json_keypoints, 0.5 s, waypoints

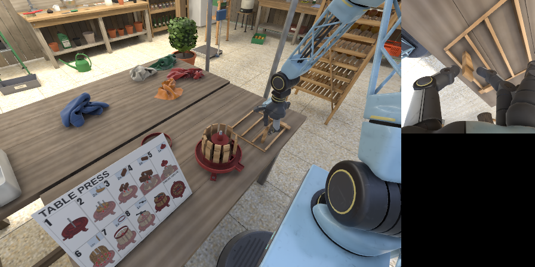R 404 -397 114, 2 -10 -100, 74 -67 8, 38, tips 0 -31 176, 30 125 157, 0 29 178, -30 124 157. Camera 219 372 744, 46 -55 -70, -76 -65 2
{"arm": {"points": [402.5, -385.8, 233.3, 383.1, -378.0, 111.7, 425.7, -416.6, 116.1], "thumb": [0.0, -31.4, 175.7], "index": [30.3, 124.9, 156.7], "middle": [0.0, 29.5, 178.2], "ring": [-30.3, 124.4, 157.2]}}

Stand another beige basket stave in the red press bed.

{"arm": {"points": [388.3, -393.7, 238.6, 373.3, -394.1, 116.1, 430.5, -399.4, 122.8], "thumb": [0.0, -31.0, 175.6], "index": [30.3, 125.0, 156.5], "middle": [0.0, 29.6, 178.2], "ring": [-30.3, 124.5, 157.2]}}
